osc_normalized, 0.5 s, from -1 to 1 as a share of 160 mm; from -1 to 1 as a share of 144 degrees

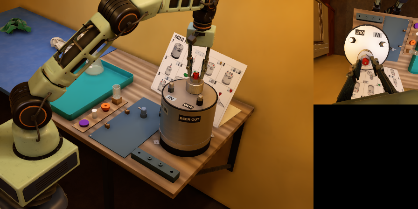R 614 -200 1102, 0 0 -100, -39 92 0, 34. Base. Camera -428 -765 1813, 65 46 -60, 60 -79 5

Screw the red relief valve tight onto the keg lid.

[-0.002, 0.003, -0.002, 0.002, 0.000, 0.231, 0.89, 0.000, 0.000, 0.000]
